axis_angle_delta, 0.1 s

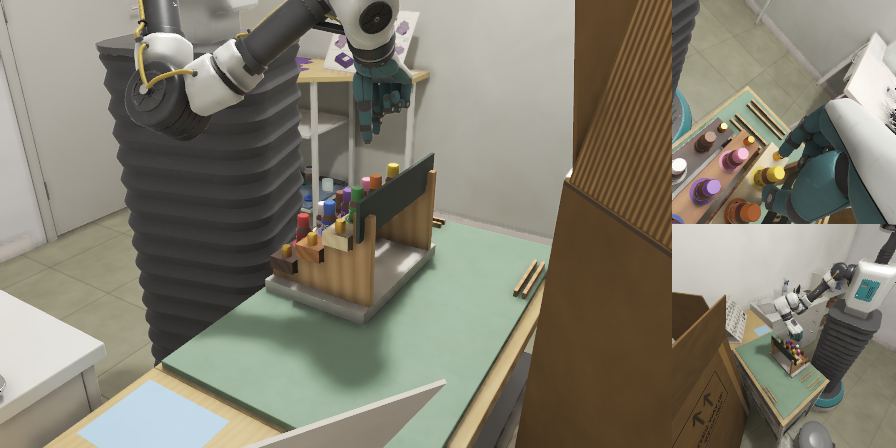R 385 -238 257, 0 0 -100, 4 100 0, 18, tips 15 24 124, 15 70 125, 6 44 74, -10 40 65, -22 40 59. Base. Camera 586 -1083 513, -27 86 -43, 96 29 0

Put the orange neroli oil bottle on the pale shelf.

position: -0.7 1.3 1.1; rotation: 0.67 0.74 0.11 0.3; gripper: 1.8; thumb: 0.0 0.1 0.0; index: 0.0 0.0 0.0; middle: 0.0 0.0 0.0; ring: 0.0 0.0 0.1; little: 0.0 0.0 0.0
base: 0.0 0.0 0.0
